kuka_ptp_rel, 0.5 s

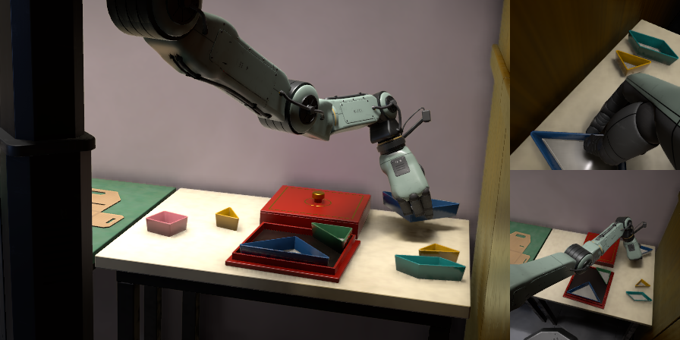R joints -20 54 34 -27 -85 150, 825 146 53, 56 11 -82, -40 -83 -38, 0, tips 19 48 148, 23 65 150, 8 54 76, -13 51 67. Torso joints 600. Base. Camera -432 -1163 609, 50 83 -26, 86 -51 4

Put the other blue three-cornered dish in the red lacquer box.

PTP_REL {A1 0.00, A2 -0.50, A3 2.66, A4 0.06, A5 -1.91, A6 -0.99}
